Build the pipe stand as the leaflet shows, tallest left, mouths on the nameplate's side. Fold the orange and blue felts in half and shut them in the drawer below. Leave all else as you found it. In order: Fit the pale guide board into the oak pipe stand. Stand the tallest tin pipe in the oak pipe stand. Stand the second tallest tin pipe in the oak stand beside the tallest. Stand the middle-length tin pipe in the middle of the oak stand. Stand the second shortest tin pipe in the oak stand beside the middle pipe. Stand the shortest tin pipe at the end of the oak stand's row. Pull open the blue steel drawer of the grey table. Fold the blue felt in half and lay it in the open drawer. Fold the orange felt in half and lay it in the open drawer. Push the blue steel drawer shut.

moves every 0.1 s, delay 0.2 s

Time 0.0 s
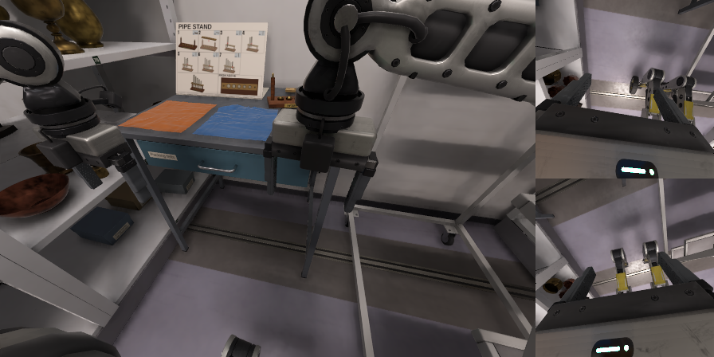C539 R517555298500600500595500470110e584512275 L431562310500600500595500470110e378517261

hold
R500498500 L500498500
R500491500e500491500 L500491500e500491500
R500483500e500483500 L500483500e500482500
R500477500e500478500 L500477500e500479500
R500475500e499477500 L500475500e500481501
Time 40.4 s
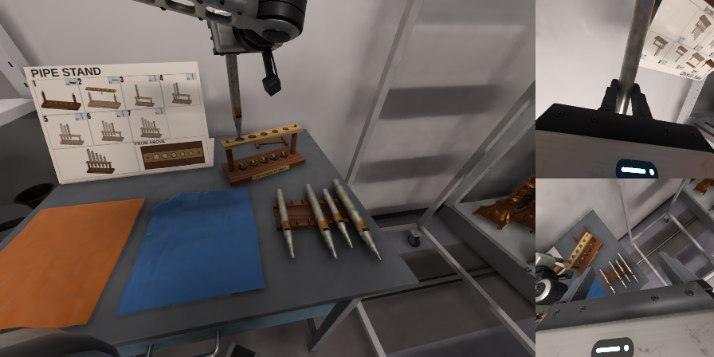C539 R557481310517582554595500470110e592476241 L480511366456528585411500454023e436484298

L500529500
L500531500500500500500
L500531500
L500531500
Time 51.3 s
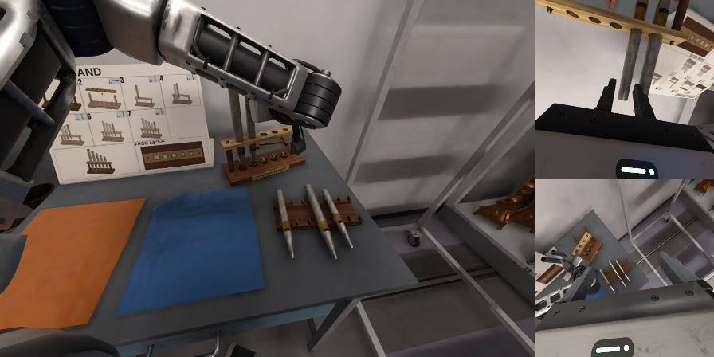C539 R557481310517582554595500470110e593477241 L496539358459535584410498456030e452494307

L521524488470504492500e500510505
L520523488471504492500
L521522488472505491500
L521522487472505491500
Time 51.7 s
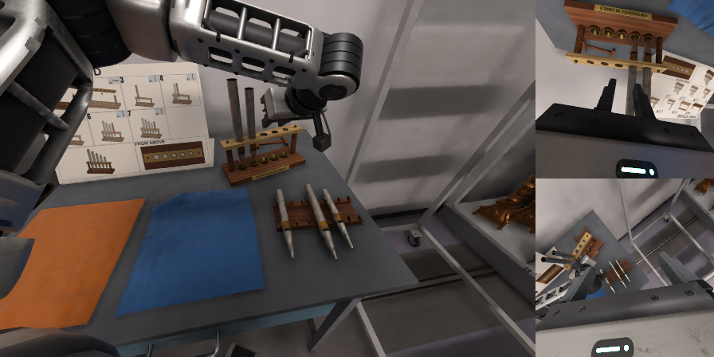C539 R557481310517582554595500470110e592477241 L506549352467571562408490463030e453499310

L521521487472506490500
L522521487472506489500
L522520487473506489500
L522519486474507488500
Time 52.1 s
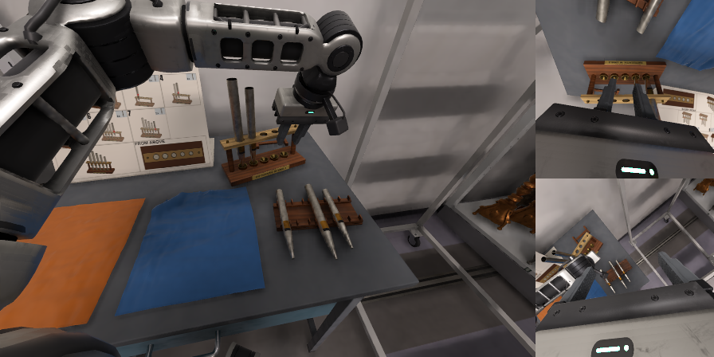C539 R557481310517582554595500470110e592477241 L516559345485596523403491477030e455508313

L521519486474507487500
L520526486476506488500e508527504
L517533486480505490500
L511533490488503494500
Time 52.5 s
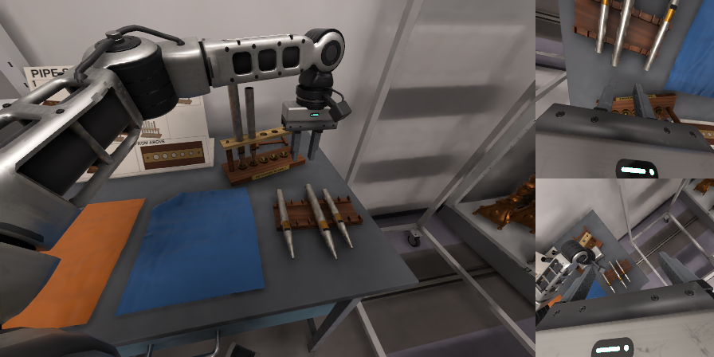C539 R557481310517582554595500470110e592476241 L524567340502599489401500488030e459520316

L505527495495501497500
L502515498
hold
hold
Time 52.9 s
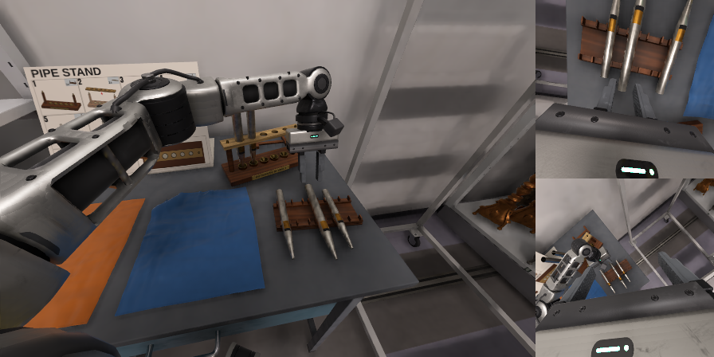C539 R557481310517582554595500470110e593477241 L529580336509596472401507491030e460528317

hold
hold
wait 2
L500507498500500501500
L501513496500500502500
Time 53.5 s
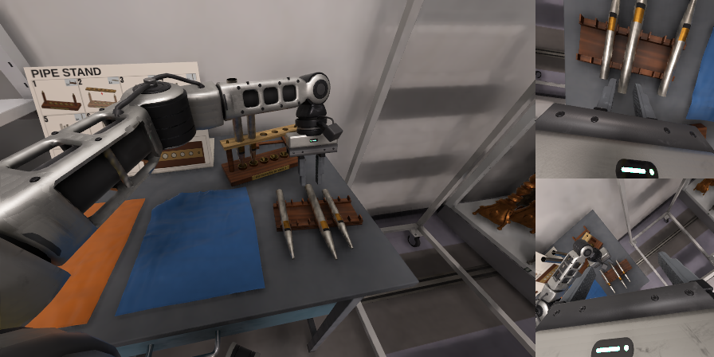C539 R557481310517582554595500470110e593477241 L529580336509596473401507491030e460528317

L502516495
L502516496
L501515496
L501512496
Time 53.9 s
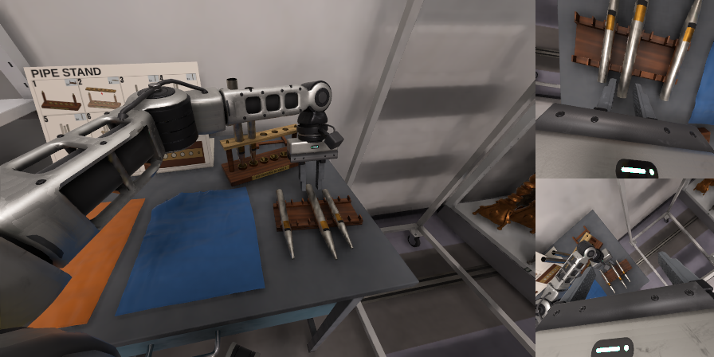C539 R557481310517582554595500470110e592477241 L529586334507596473401505491030e461531317

L500507498
Le499498501
hold
L500499500500499500486
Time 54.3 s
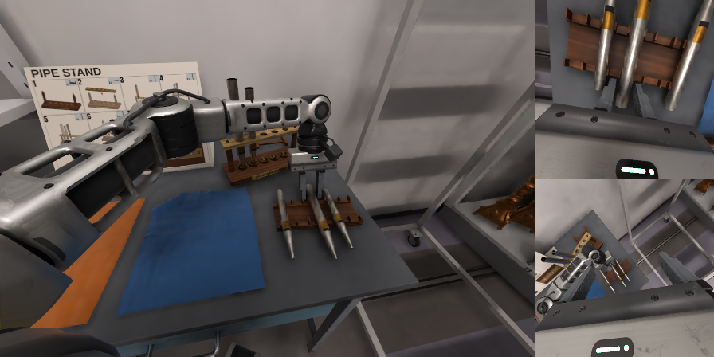C539 R557481310517582554595500470110e593476241 L529590333507596473401505491030e461533317

hold
L500500500500500500500
hold
hold
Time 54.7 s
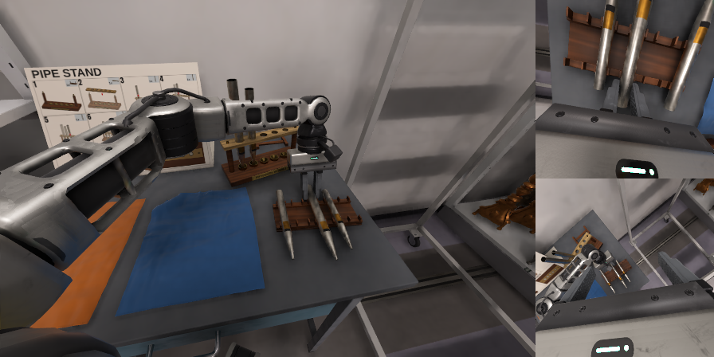C539 R557481310517582554595500470110e593477241 L529590333507596473401505490019e460532317

L500500500500500500496
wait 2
L500488500
L500475501501500500500
L499465503504500501500
L496460505507499502500e496472498
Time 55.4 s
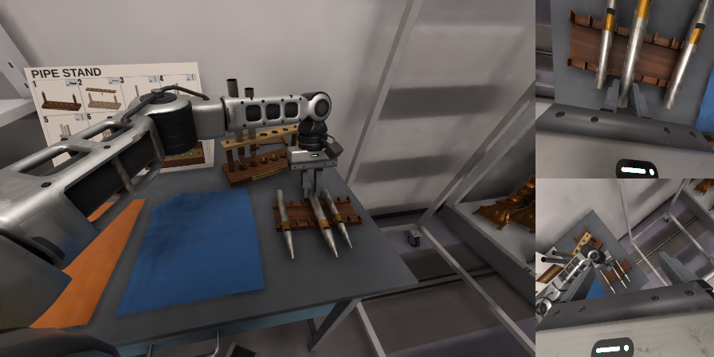C539 R557481310517582554595500470110e593477241 L529583334507596475401505490019e460530317

L492456510514497505500
L487454515520495507500
L485454517524494508500
L484455518526494508500
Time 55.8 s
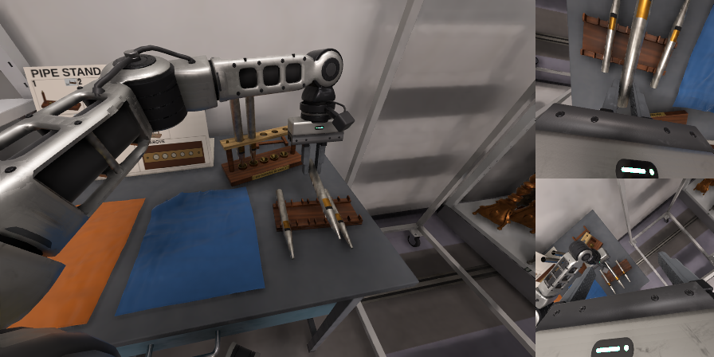C539 R557481310517582554595500470110e592477241 L525563339500600499401500485019e458516315

L485457519527495509500e496464487
L484458519527494509500
L484460518526494509500
L484462518526494509500
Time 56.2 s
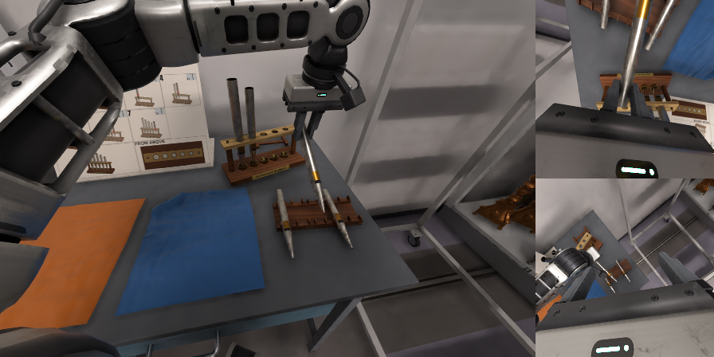C539 R557481310517582554595500470110e592477241 L519547346488593534403496477019e456501310

L484464518527494509500
L484465517527494508500
L484466516526494508500e502481487
L484467516526494509500
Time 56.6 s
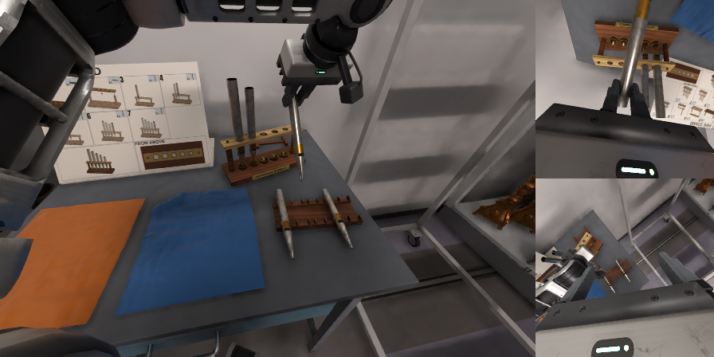C539 R557481310517582554595500470110e592477241 L512531354473570566406495466019e456492305

L482469519526494509500
L480473524524495508500
L480484529517497506500
L481496531510498503500
